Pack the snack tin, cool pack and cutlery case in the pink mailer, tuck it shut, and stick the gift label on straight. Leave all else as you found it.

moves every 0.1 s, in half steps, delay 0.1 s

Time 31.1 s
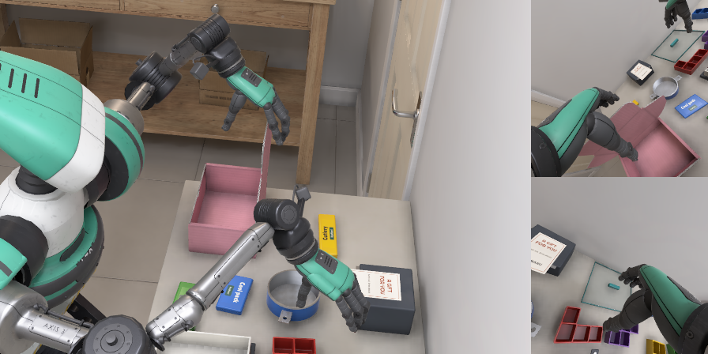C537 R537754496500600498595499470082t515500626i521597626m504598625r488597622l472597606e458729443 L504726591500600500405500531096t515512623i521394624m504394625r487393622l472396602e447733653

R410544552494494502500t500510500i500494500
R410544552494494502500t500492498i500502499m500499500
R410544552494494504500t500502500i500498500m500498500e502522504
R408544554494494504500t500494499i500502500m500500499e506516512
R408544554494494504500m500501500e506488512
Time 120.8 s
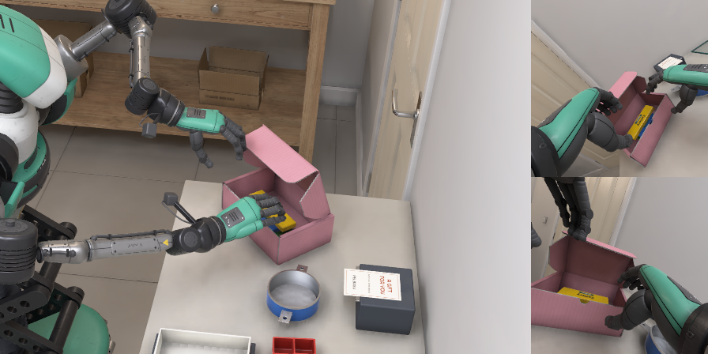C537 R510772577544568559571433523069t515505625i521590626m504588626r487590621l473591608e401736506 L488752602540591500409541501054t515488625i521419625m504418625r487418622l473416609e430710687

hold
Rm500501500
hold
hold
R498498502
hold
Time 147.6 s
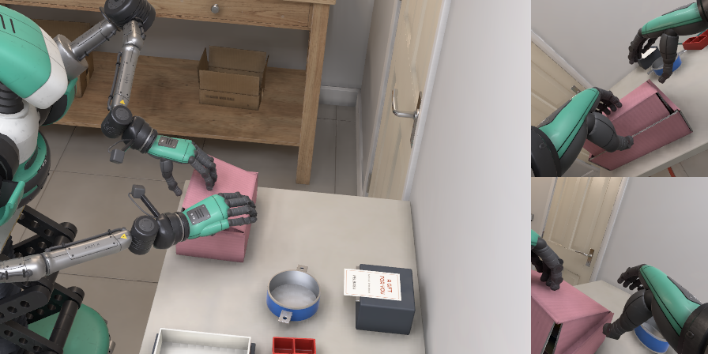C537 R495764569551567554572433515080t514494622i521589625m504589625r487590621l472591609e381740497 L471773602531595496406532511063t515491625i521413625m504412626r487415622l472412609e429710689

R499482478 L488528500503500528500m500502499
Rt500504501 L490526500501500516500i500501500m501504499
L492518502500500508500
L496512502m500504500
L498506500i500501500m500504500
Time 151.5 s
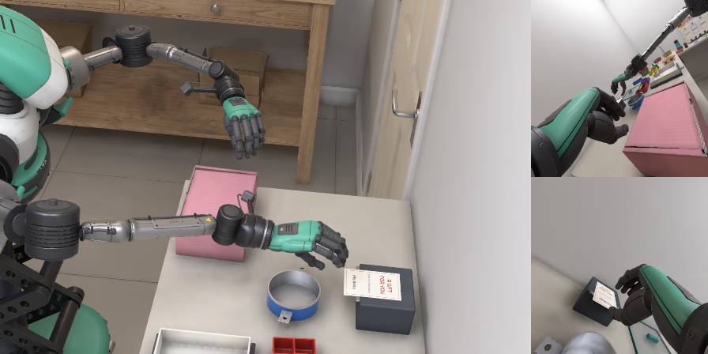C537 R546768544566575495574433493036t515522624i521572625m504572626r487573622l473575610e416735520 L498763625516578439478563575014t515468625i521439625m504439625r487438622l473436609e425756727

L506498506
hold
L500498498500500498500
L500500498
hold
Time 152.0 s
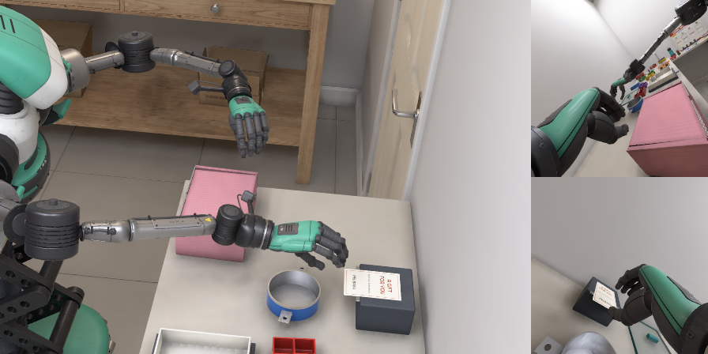C537 R546768544566575495574433493036t515522624i521572625m504572626r487573622l473575610e416735520 L499763626515576437482564574014t515468625i521439625m504439625r487438622l473436609e426757726

hold
hold
R504508500
R510518498
R518534495
R526544493
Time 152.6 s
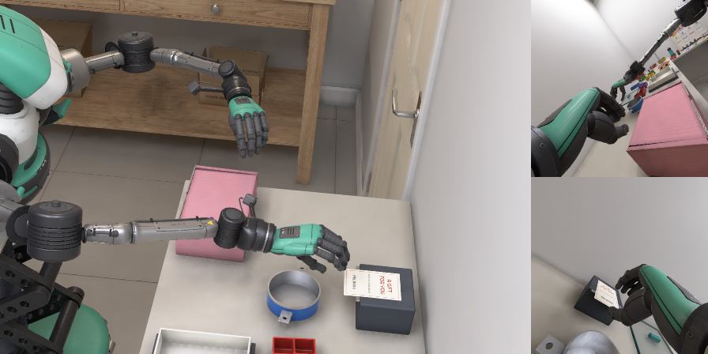C537 R548771543566575495574433493036t515522624i521573625m504572626r487573622l473575610e418738521 L499763626515577437482564574014t515468625i521439625m504439625r487438622l473436609e426757726

R532546493
R538538493
R540522494
R536508497
R528498497
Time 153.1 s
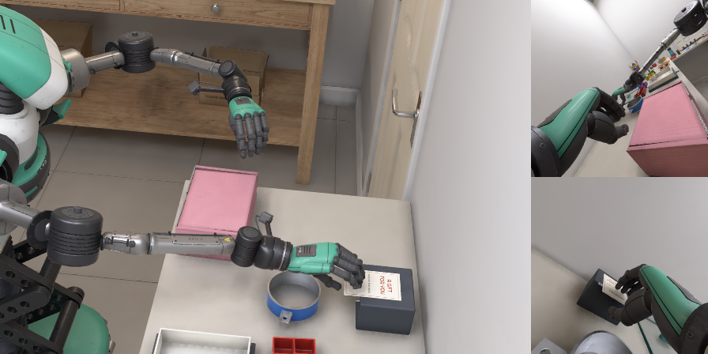C537 R557780542566575495574434493036t515522624i521573625m504572626r487573622l473575610e425746529 L499763626515577437482564574014t515468625i521439625m504439625r487438622l473436609e426757726

R518496497t500503500i500498500m500496499r500497500l500499500
R506498500t500505500i500496500m500494499r500495500l500497500
R498500502t500505500i500496500r500495500l500496500
R494500498t500505500i500496500m500495500r500495500l500496500
R494498498t500504500i500496500m500496500r500495500l500496500
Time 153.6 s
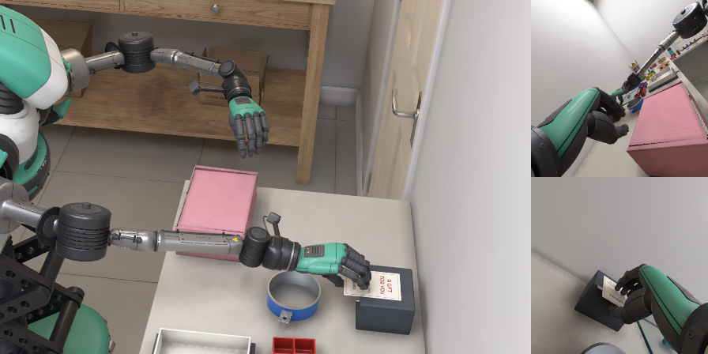C537 R559780541566575495574433493025t515527624i521568625m504566625r487567622l473572610e427746532 L499763626515577437482564574014t515468625i521439625m504439625r487438622l473436609e426757726

R494498500t500504500i500496500m500496500r500495500l500495500
R494498502t500504500i500496500m500496500r500495500l500495500
R492498500t500504500i500496500m500496500r500495500l500494500
R492498500t500504500i500496500m500496500r500495500l500494500
Rt500505500i500496500m500496500r500495500l500494500e498492498
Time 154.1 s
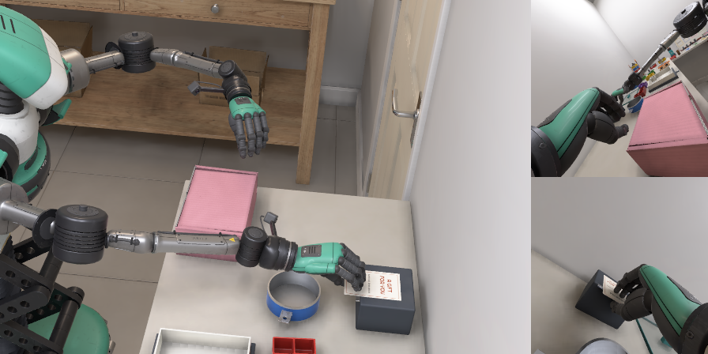C537 R557779541566574494574433493013t516533625i521562625m504560625r487559622l472563610e426746529 L499763626515577437482564574014t515468625i521439625m504439625r487438622l473436609e426757726

R496500502t499505500i500496500m500501500r500495500l500494500
R494500502t500505500i500496500r500495500l500494500
R494502500t500506500i500495500r500495500l500494500
R496502500t501502499i500499500r501498499l500498500
Rt501507498i500497499m500498500
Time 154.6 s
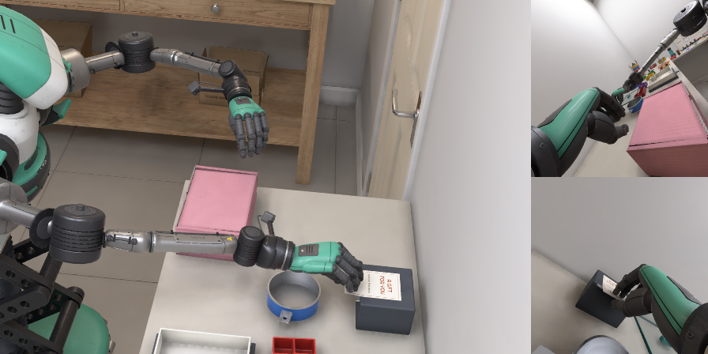C537 R556779542567574494574433494008t515537625i521559626m504561625r487556623l472554610e425745529 L499763626515577437482564574014t515468625i521439625m504439625r487438622l473436609e426757726

Rt501508497i500496498r501497498
hold
Ri499494498m500497499
R498500500
R498496500
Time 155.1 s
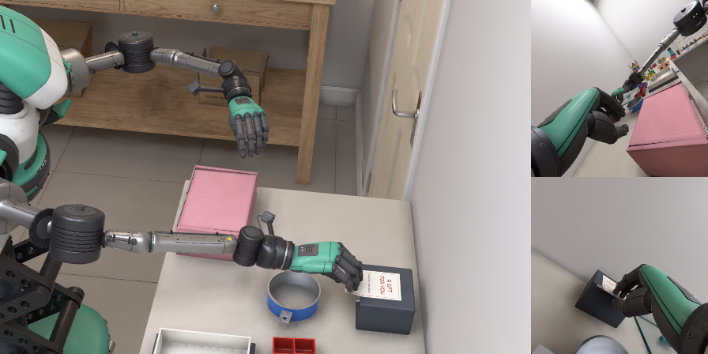C537 R557779542567574494574433494004t515541624i521558626m504560625r487557622l472555610e425745529 L499763626515577437482564574014t515468625i521439625m504439625r487438622l473436609e426757726

R498490500t500505498i500494498m501496498
R498484500t500506498i500493498r500496499
R492474500t501506498
R486466501t501506498m500499500r500497499
R480458501i499494498r500498499
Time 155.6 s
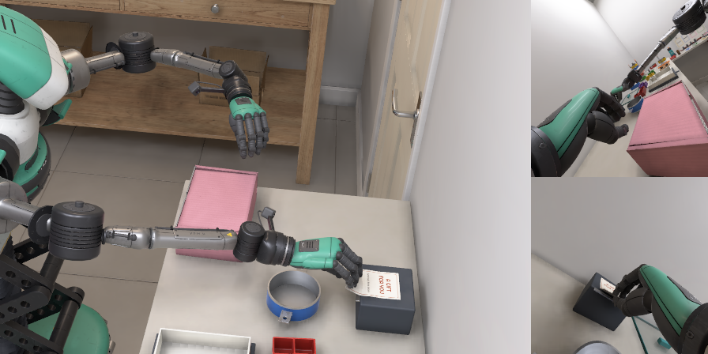C537 R555774542567574495574433493000t515543623i521555625m504557624r487553621l472555610e424741528 L499763626515577437482564574014t515468625i521439625m504439625r487438622l473436609e426757726

R480454501
R482454503i500496498m500498499
R486462501
R490478500t500505499
R496492500t500504499
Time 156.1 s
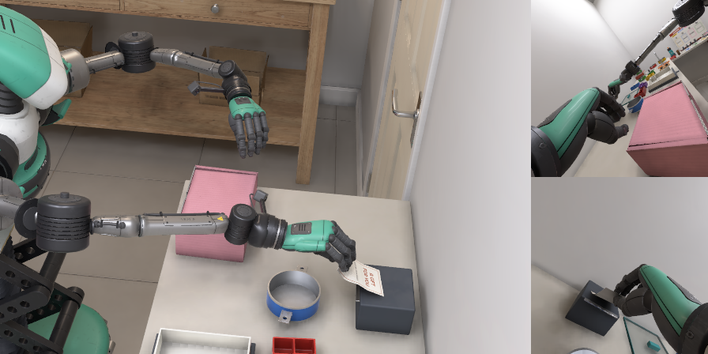C537 R551765542567574495574433493000t515544623i521555624m504557624r487552621l472555610e420735525 L499763626515576437482564574014t515468625i521439625m504439625r487438622l473436609e426757726

Rm500498499
Rl500499499
R500496500 L498496500
R498484502e498510492 L496486500e500512494
R496466502e494518488 L496470500e499522484
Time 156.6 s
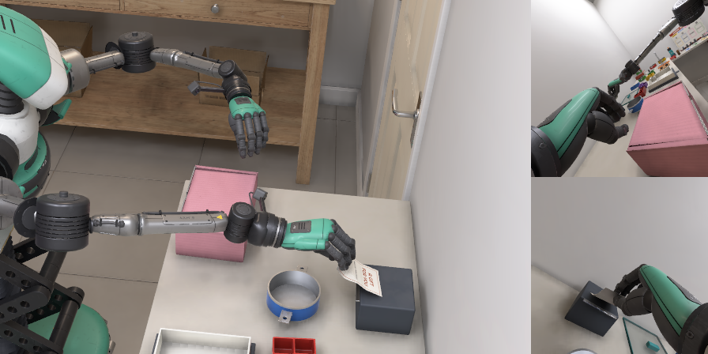C537 R551764542566575495574433494000t515543623i521555624m504557624r487552621l472554609e420735524 L499762626515577437483564575014t515468625i521439625m504439625r487438622l473436609e426758725

R496448498500500498500e492514492 L496456500e497516474
R496440498e494504502 L496446500500500498500e497504470
R496440498m500497499e496498508 L496442500e499498466
R500454502e499494514 L500454502e497492470
R502460500e499488516 L502462500e495484472
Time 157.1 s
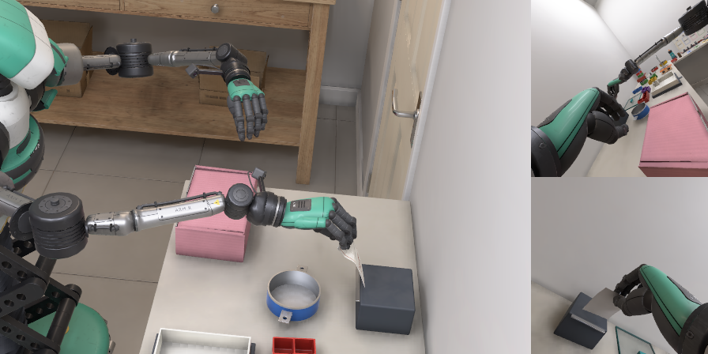C537 R550749542567574495574433494000t515543623i521555624m504556624r487552621l472554609e418736525 L498748626516576437484565574014t515468625i521439625m504439625r487438622l473436609e425759718

R502462502e499484518 L502462500500500502500e495480472
R500462500e499482520 L498462500e495478472
R500462500e499484524 L498462500e495480470
R502462500m500497498e499486526 L500462498e495480466
R502470500e501488528 L502470498500500502500e495482464
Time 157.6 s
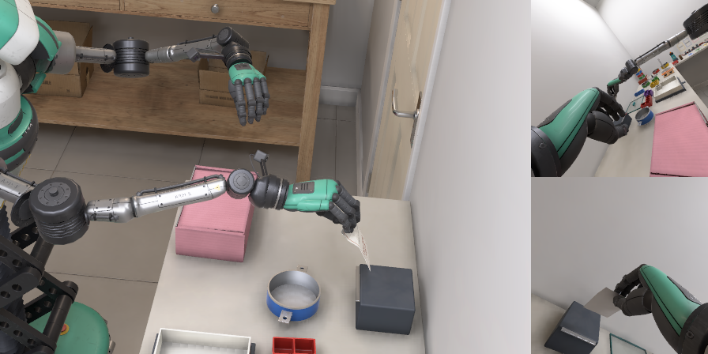C537 R551739542567574495574433494000t515543623i521555624m504556624r487552621l472554609e418731531 L498738626515576437483565574014t515468625i521439625m504439625r487438622l473436609e424754711

R502484500e501496528 L502484500e493490466
R502498498e503508520 L502496500e495504472
R502506500e502512510 Le499508486
Re502508502
R502496500500500500500
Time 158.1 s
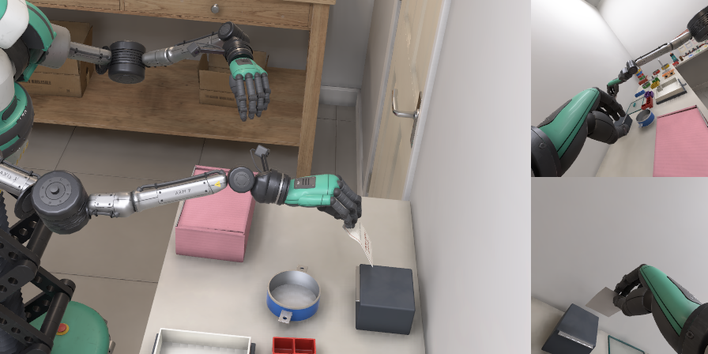C537 R551738542567574495574433494000t515543623i521555624m504556623r487552621l472554609e418732535 L499736626514576437482565574014t515468625i521439625m504439625r487438622l473436609e423754705

R498492500
R492496504 L498502500
R483498515 L498514500
R467504529 L498534500
R446508550 L498560500
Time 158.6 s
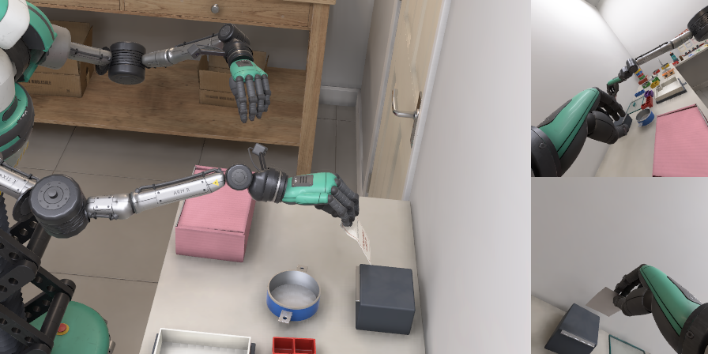C537 R548738545567574495574433494000t515543623i521555624m504556623r487552621l472554609e416734532 L499740626515576437482565574014t515468625i521439625m504439625r487438622l473436609e422756705

R427512567500502498500 L498582502502500500500
R417512575500502496500 L496592500
R415512577 L496586500
R417514577500500498500 L498564500
R417514577500502498500e479524485 L498538500
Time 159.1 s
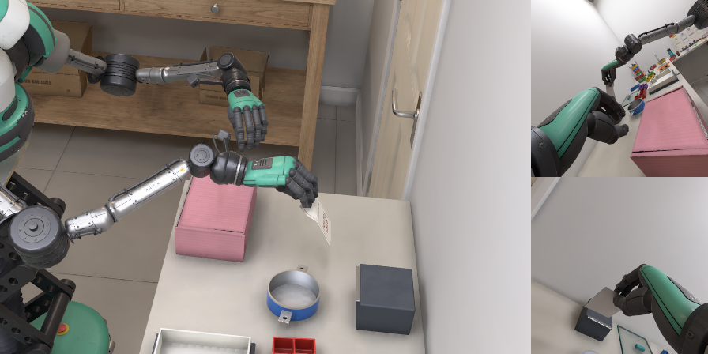C537 R528742563569572493572431493000t515543623i521555624m504556623r487552621l472554609e408746523 L499760626515577437482564575014t515468625i521439625m504439625r487438622l473436609e417765705

R417516575 L498516500
R415516577500500498500
R415516577500500498500
R417516577
R417516579500502500500e503520516
